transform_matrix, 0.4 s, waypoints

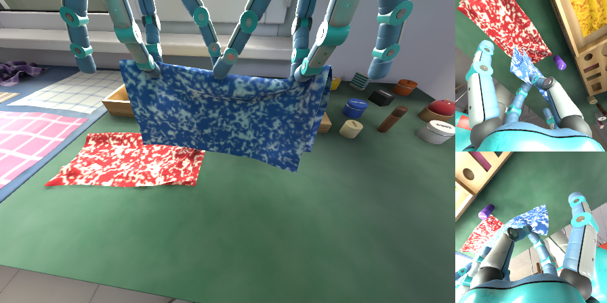R 308 -109 946, -9 -1 -100, -98 16 9, 0, tips 0 -7 125, 75 0 121, 0 3 120, -83 0 119. L 359 47 943, -3 1 -100, 100 -9 -3, 0, tips 0 5 124, 75 0 122, 0 -7 123, -75 0 122. Base. Head -8 48. Camera 155 -11 1005, 66 -9 -74, -14 -99 0
right matrix: -0.163 -0.982 -0.093 0.308 -0.986 0.165 -0.011 -0.109 0.026 0.090 -0.996 0.946; gripper: 0.000; thumb: 0.000 -0.007 0.125; index: 0.075 0.000 0.121; middle: 0.000 0.003 0.120; ring: -0.083 0.000 0.119
left matrix: 0.093 0.995 -0.033 0.359 0.996 -0.093 0.011 0.047 0.008 -0.034 -0.999 0.943; gripper: 0.000; thumb: 0.000 0.005 0.124; index: 0.075 0.000 0.122; middle: 0.000 -0.007 0.123; ring: -0.075 0.000 0.122
base: 0.000 0.000 0.000
head: -0.141 0.836

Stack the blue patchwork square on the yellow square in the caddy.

right matrix: -0.063 -0.997 0.048 0.380 -0.998 0.062 -0.023 0.033 0.020 -0.049 -0.999 0.948; thumb: 0.000 0.030 0.090; middle: 0.000 -0.034 0.079; ring: -0.085 0.000 0.117
left matrix: 0.071 0.997 0.031 0.419 0.997 -0.071 -0.001 0.192 0.001 0.031 -1.000 0.946; thumb: 0.000 -0.030 0.089; index: 0.076 0.000 0.122; middle: 0.000 0.036 0.073; ring: -0.075 0.000 0.121
